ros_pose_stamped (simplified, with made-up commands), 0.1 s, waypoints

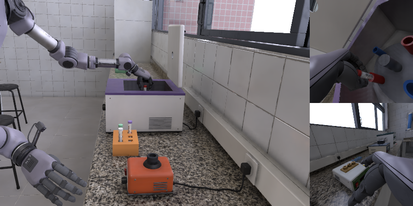R 502 -228 990, 73 27 -63, 54 -80 28, 96, tips 15 -12 123, 26 105 124, 5 106 125, -16 106 122, -40 102 103. L 522 736 1018, 2 33 -94, -97 -23 -11, 27, tips 15 -26 124, 22 -68 126, 5 -68 125, -11 -40 64, -27 -37 58. Base. Camera 770 -778 1391, -11 95 -29, 99 13 4
right_pose: {position: {x: 0.5018, y: -0.2278, z: 0.9902}, orientation: {x: 0.845, y: 0.319, z: 0.429, w: 0.001}}
right_gripper: {position: 0.0960}
right_thumb: {thumb_x: 0.0150, thumb_y: -0.0120, thumb_z: 0.1231}
right_index: {index_x: 0.0259, index_y: 0.1054, index_z: 0.1244}
right_middle: {middle_x: 0.0050, middle_y: 0.1063, middle_z: 0.1253}
right_ring: {ring_x: -0.0161, ring_y: 0.1062, ring_z: 0.1217}
right_little: {little_x: -0.0397, little_y: 0.1020, little_z: 0.1032}
left_pose: {position: {x: 0.5220, y: 0.7363, z: 1.0181}, orientation: {x: -0.780, y: 0.604, z: 0.092, w: 0.139}}
left_gripper: {position: 0.0270}
left_thumb: {thumb_x: 0.0147, thumb_y: -0.0256, thumb_z: 0.1245}
left_index: {index_x: 0.0223, index_y: -0.0675, index_z: 0.1257}
left_middle: {middle_x: 0.0050, middle_y: -0.0678, middle_z: 0.1254}
left_ring: {ring_x: -0.0114, ring_y: -0.0402, ring_z: 0.0637}
left_little: {little_x: -0.0270, little_y: -0.0372, little_z: 0.0578}
base: {forward: 0.0000, left: 0.0000, turn_left: 0.000}

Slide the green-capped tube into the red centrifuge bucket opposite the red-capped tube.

right_pose: {position: {x: 0.5019, y: -0.2277, z: 0.9903}, orientation: {x: 0.845, y: 0.319, z: 0.429, w: 0.001}}
left_pose: {position: {x: 0.5217, y: 0.7339, z: 1.0488}, orientation: {x: -0.780, y: 0.604, z: 0.092, w: 0.138}}
left_gripper: {position: 0.0277}
left_thumb: {thumb_x: 0.0148, thumb_y: -0.0260, thumb_z: 0.1244}
left_index: {index_x: 0.0226, index_y: -0.0682, index_z: 0.1257}
left_middle: {middle_x: 0.0050, middle_y: -0.0679, middle_z: 0.1253}
left_ring: {ring_x: -0.0115, ring_y: -0.0400, ring_z: 0.0654}
left_little: {little_x: -0.0272, little_y: -0.0373, little_z: 0.0588}
base: {forward: -0.0001, left: 0.0001, turn_left: 0.000}
